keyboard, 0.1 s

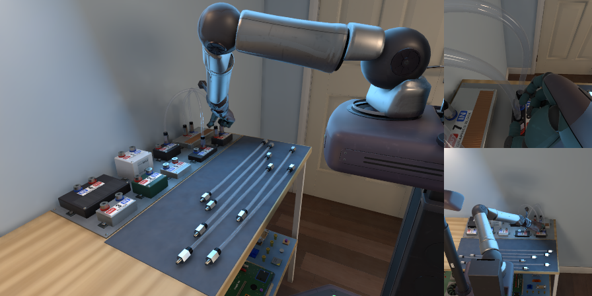R -38 367 1067, -42 81 41, 70 0 72, 17, tips 17 25 106, 17 69 108, 6 44 74, -10 40 66, -22 39 59. Base. Camera 451, -1 40 91, 100 3 0

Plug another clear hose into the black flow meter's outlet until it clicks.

> d6 r5 s5
